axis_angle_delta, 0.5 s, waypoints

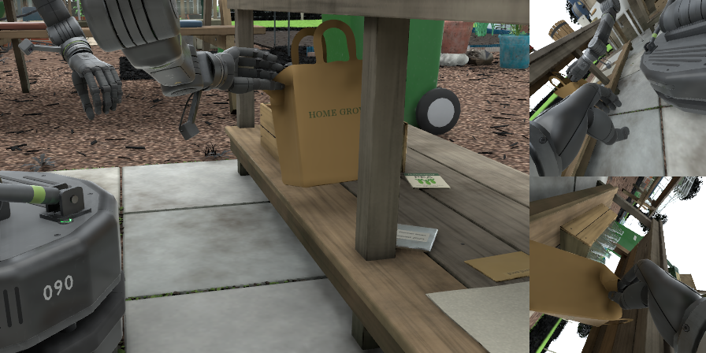R 512 -281 405, 72 -69 -12, 69 72 0, 0, tips 20 40 125, 17 52 126, 5 41 122, -12 47 122, -28 49 109. L 428 117 329, -11 -32 -94, 32 89 -34, 44, tips 15 -17 124, 21 -76 125, 4 -76 125, -12 -77 122, -28 -78 109. Camera -448 -853 550, 81 51 -28, 53 -85 -1

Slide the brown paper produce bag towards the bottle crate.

right position: -7.7 4.6 0.2; rotation: 0.65 0.67 -0.36 2.8; thumb: -0.3 2.2 -1.0; index: 0.3 -1.6 -0.6; middle: 0.0 0.0 0.0; ring: 0.0 0.1 0.0; little: 0.0 0.1 0.0
left position: 0.0 0.0 0.0; rotation: 0.90 0.34 -0.26 0.1; gripper: 4.4; thumb: 0.0 0.1 0.0; index: 0.0 0.0 0.0; middle: 0.0 0.0 0.0; ring: 0.0 0.0 0.0
